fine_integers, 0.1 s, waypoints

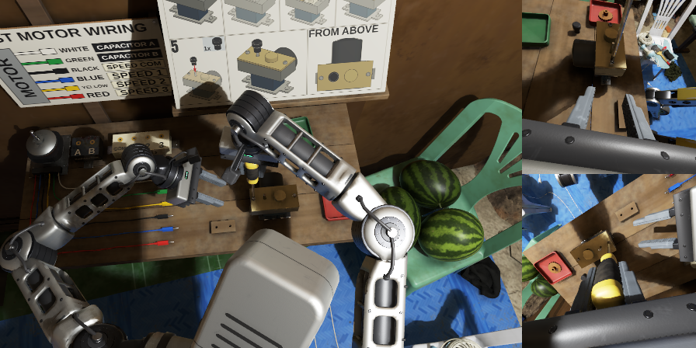R 457 53 1017, -2 -1 -100, -2 100 -1, 29. L 441 131 888, 10 -73 -68, -99 -13 0, 40. Base. Camera 77 -43 1860, 40 8 -91, 20 -98 0
45724,5305,101714,326,-31229,105,2892,44138,13148,88795,18593,-16375,8145,3987,0,0,0

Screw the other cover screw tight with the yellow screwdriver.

45738,5294,101743,4853,-30865,154,1880,44094,13162,88806,18614,-16408,8112,3987,22,-6,-3
